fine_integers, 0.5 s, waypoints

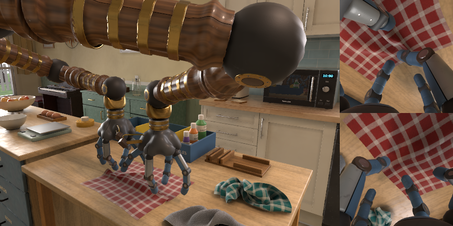R 469 -296 48, 0 0 -100, 98 17 0, 40, tips 0 -30 184, 141 0 160, 0 29 184, -84 0 180. L 478 -88 48, 0 0 -100, -99 -17 0, 13, tips 0 15 179, 139 0 161, 0 -18 180, -72 0 179. Base. Camera -69 -758 437, 77 60 -23, 62 -79 0
46943,-29622,4819,20181,24075,34,3971,0,-3024,18417,14073,-24,16020,-20,2907,18400,-8360,-35,18022,47804,-8820,4815,-24023,20195,16,1326,0,1481,17908,13934,-3,16088,7,-1804,18005,-7200,-41,17869,0,0,0

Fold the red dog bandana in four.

46954,-29621,4802,20181,24074,36,19540,0,-11160,17876,14627,-23,15744,-21,10902,17944,-14575,-31,15706,47816,-8822,4802,-24021,20195,18,1366,0,1518,17874,13979,-3,16053,11,-1790,18005,-7196,-53,17867,-3,-7,2
